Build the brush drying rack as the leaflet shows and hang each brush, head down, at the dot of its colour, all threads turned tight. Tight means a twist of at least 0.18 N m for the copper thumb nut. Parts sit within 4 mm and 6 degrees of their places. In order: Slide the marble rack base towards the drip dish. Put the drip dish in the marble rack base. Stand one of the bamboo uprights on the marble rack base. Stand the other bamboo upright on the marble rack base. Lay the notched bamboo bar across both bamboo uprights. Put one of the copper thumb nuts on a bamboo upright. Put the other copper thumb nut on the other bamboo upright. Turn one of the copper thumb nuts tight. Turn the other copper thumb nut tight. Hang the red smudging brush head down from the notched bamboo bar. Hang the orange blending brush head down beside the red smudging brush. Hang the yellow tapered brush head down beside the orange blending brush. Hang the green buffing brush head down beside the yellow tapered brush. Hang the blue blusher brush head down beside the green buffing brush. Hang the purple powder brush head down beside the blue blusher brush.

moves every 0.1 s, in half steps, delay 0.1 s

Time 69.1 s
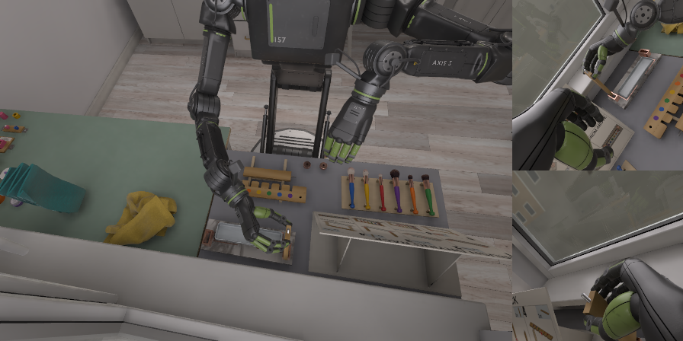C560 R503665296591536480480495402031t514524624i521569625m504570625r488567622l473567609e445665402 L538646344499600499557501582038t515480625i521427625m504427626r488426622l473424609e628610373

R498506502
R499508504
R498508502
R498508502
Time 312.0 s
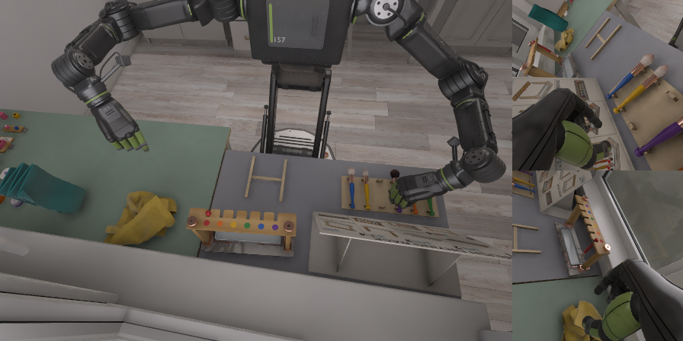C560 R409645357500600499564499423022t515521624i515572625m507544574r490540566l479539560e389616446 L595694324496599486599502486011t515472624i515435625m507457574r490460566l478461559e634650395

L568548496511498494500
L548544499
R500498502 L528530500502500498500
L514516500
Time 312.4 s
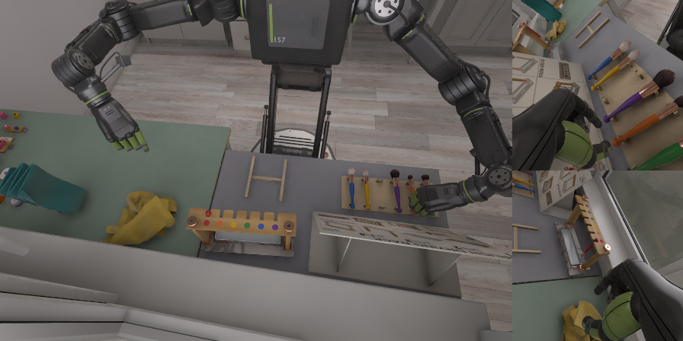C560 R410645357500600499564499423022t515521624i515572625m507544574r490540566l479539560e389616446 L608703323499600494599501487011t515472624i515435625m507457574r490460566l478461559e632650393

hold
hold
hold
hold
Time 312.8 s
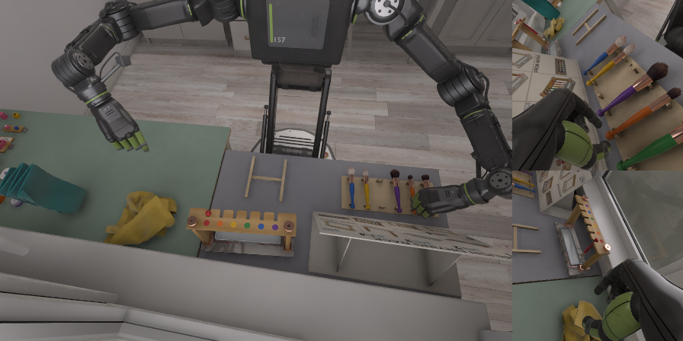C560 R409645357500600499564499423022t515521624i515572625m507544574r490540566l479539560e389616446 L609705323499600494599500487011t515472624i515435625m507457574r490460566l478461559e632650393

hold
L498498502
hold
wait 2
L498504500t500503500i500497500
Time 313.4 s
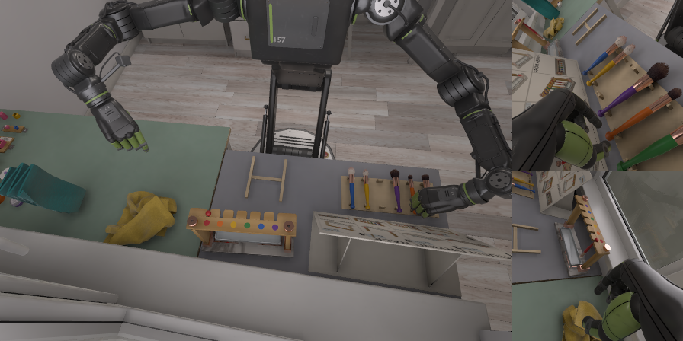C560 R409645357500600499564499423022t515521624i515572625m507544574r490540566l479539560e389616445 L609705323499600494599500487011t515472624i515435625m507457574r490460566l478461559e632650393

L496514499
L496524499t500502500
L498526498500500502500
L498522500
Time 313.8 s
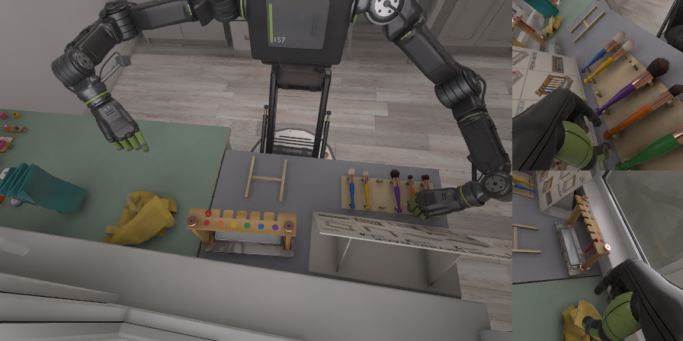C560 R409645357500600499564499423022t515521624i515572625m507544574r490540566l479539560e389616445 L608709323499600494599500487015t515474624i515432625m507457574r490460566l478461559e630651392

L500514502
hold
L500500502
hold
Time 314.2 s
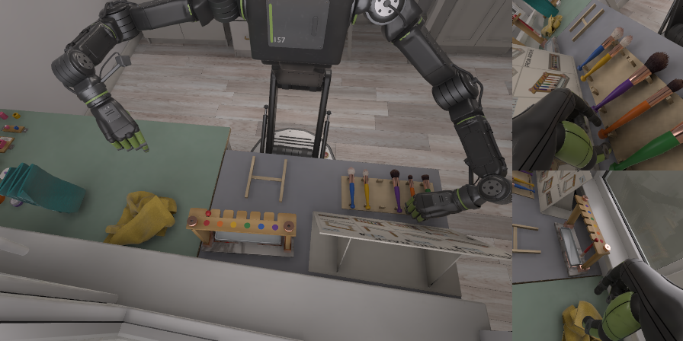C560 R409645357500600499564499423022t515521624i515572625m507544574r490540566l479539560e389616445 L608712323498600494599501487015t515474624i515432625m507457574r490460566l478461559e629653391

hold
Lt500495500i500503500
hold
Lt500495500i500503500
Lt500496500i500504500
Lt500497500
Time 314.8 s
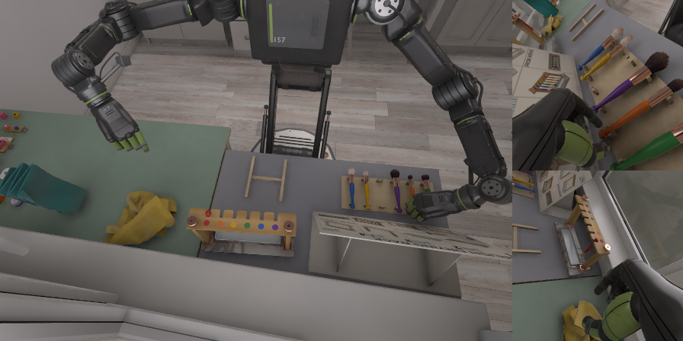C560 R409645357500600499564499423022t515521624i515572625m507544574r490540566l479539560e389616446 L608712323498600494599501487008t515469624i515435625m507457574r490460566l478461559e629653391

Lt500496500i500504500
Lt500496500i500504500
Lt500501500
Li501504500
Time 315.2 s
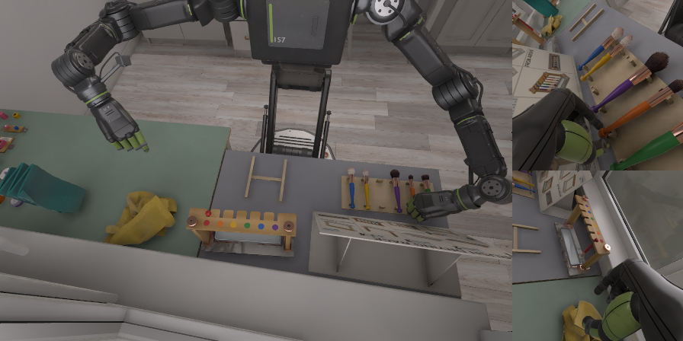C560 R409645357500600499564499423022t515521624i515572625m507544574r490540566l479539560e389616445 L608712323498600494599501487004t515467625i515439625m507457574r490460566l478461559e629653391

Lt500495499i500503499
Lt501489497i501506498m500500497r500500497l501500498
Lt501488497i501506498
Li501507497m500500497r500500497l501500497
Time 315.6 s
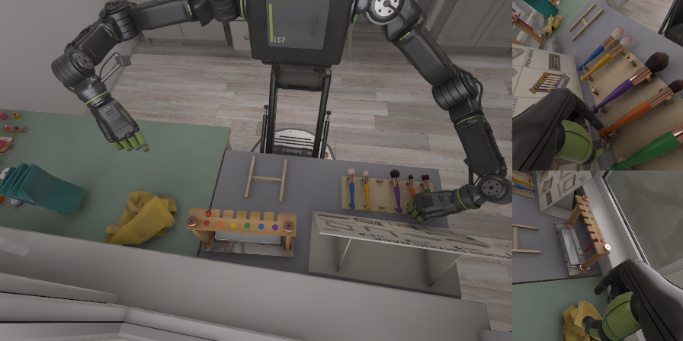C560 R409645357500600499564499423022t515521624i515572625m507544574r490540566l479539560e389616445 L608712323498600494599501487002t515466624i516440625m507457572r490460565l479461558e629653391

Lm500500497r500500497
L500496502496500501500t501491498m500500497r500500497l500500498
L499490504490500502500m500500497r500500497l500500498
L501482508482500503500
